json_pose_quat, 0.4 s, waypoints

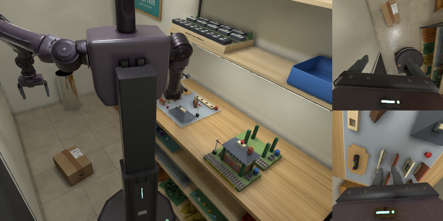R 509 -406 93, 10 -5 -99, -65 76 -10, 25. L 437 462 208, 0 0 -100, 0 -100 0, 110. Base. Camera -814 142 941, 76 -28 -59, -31 -95 5
{"right": {"position": [0.509, -0.406, 0.093], "rotation": [0.039, -0.347, 0.936, -0.040], "gripper": 0.025}, "left": {"position": [0.437, 0.462, 0.208], "rotation": [0.001, 1.000, 0.000, -0.001], "gripper": 0.110}, "base": [0.000, 0.000, 0.000]}

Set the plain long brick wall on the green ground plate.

{"right": {"position": [0.605, -0.356, 0.077], "rotation": [0.003, -0.151, 0.988, -0.001]}, "left": {"rotation": [0.000, 1.000, 0.000, -0.001]}}
